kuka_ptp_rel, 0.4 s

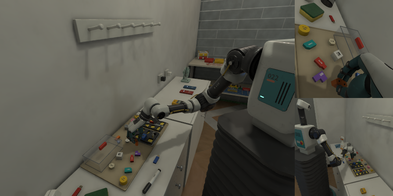R joints -6 33 107 28 -60 9, 427 -378 896, 1 0 -100, 100 3 1, 11, tips 15 33 124, 24 59 125, 7 59 125, -10 42 56, -22 42 51. Torso joints 456. Base. Camera 545 267 1487, -26 -86 -45, -95 30 -3

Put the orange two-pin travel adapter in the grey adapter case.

PTP_REL {A1 -15.57, A2 12.06, A3 5.88, A4 -14.86, A5 1.00, A6 42.77}
GRIP(0.0)
